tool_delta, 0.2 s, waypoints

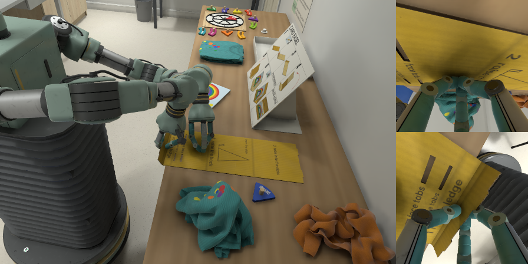R -69 673 679, -22 97 3, -97 -23 12, 6, tips 0 -10 145, 6 9 147, -6 10 147. L 62 679 679, 10 78 -62, 80 30 51, 0, tips 0 0 143, 2 -9 146, -7 -5 148. Base. Camera 693, 4 67 74, 100 -7 0

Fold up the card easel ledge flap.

R501503524471500499494t500506499i494490495m506491495 L510505514500502499534t500483488i473524474m532519473 B500500500
